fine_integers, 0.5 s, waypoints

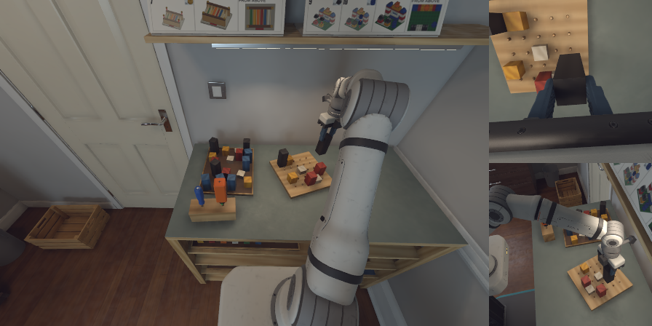R 673 -211 231, 0 0 -100, 33 -94 0, 36. Base. Camera 4 151 755, 69 1 -72, 1 -100 0
67318,-21116,23077,30940,5281,7,3619,0,0,0

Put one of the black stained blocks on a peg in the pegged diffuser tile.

67480,-21042,16848,30948,5284,-16,2786,14,0,-1
